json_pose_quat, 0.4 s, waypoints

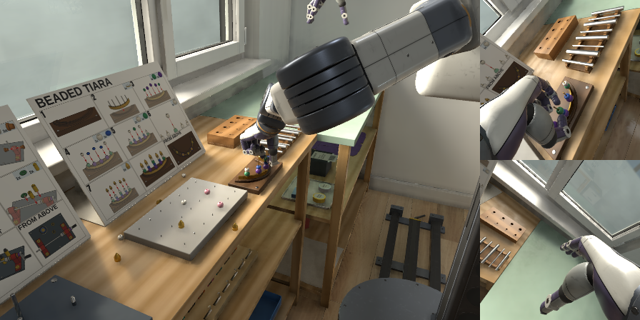R 431 -281 356, 0 0 -100, 100 0 0, 96, tips 15 -12 123, 21 106 124, 4 106 125, -13 107 122, -28 104 102. L 444 175 49, -6 -9 -99, -82 57 0, 10, tips 18 -29 106, 18 -64 108, 6 -43 72, -10 -40 63, -21 -39 56. Base. Camera 113 969 475, 41 -80 -44, -89 -45 -1
{"right": {"position": [0.431, -0.281, 0.356], "rotation": [0.000, -0.707, -0.707, 0.000], "gripper": 0.096, "thumb": [0.015, -0.012, 0.123], "index": [0.021, 0.106, 0.124], "middle": [0.004, 0.106, 0.125], "ring": [-0.013, 0.107, 0.122], "little": [-0.028, 0.104, 0.102]}, "left": {"position": [0.444, 0.175, 0.049], "rotation": [0.047, 0.463, -0.885, 0.025], "gripper": 0.010, "thumb": [0.018, -0.029, 0.106], "index": [0.018, -0.064, 0.108], "middle": [0.006, -0.043, 0.072], "ring": [-0.010, -0.040, 0.063], "little": [-0.021, -0.039, 0.056]}, "base": [0.000, 0.000, 0.000]}

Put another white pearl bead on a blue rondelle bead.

{"left": {"position": [0.444, 0.175, 0.058], "thumb": [0.017, -0.029, 0.106], "index": [0.017, -0.064, 0.108], "middle": [0.006, -0.044, 0.074], "ring": [-0.010, -0.040, 0.065], "little": [-0.022, -0.039, 0.059]}}
